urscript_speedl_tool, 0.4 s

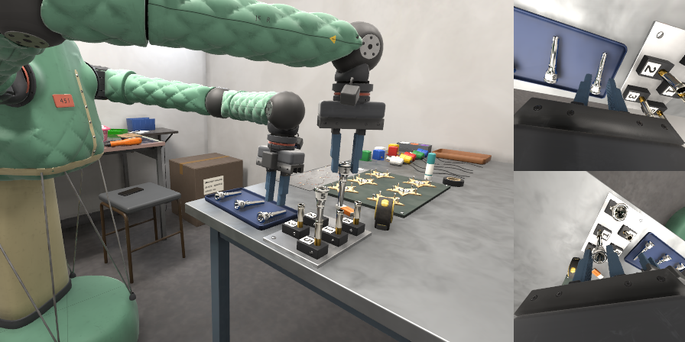R 170 137 564, 0 100 0, -100 0 9, 26. L 49 252 692, -8 99 -7, 68 0 -73, 28. Camera 1106, 0 26 97, 100 -2 0

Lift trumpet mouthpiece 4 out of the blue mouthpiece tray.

speedl(in_tool([0.000, 0.000, 0.039, 0.03, -0.01, 0.00]), a=5) # right
rq_move(255) # right
speedl(in_tool([0.007, 0.001, 0.071, -0.02, 0.00, 0.00]), a=5) # left
rq_move(190) # left
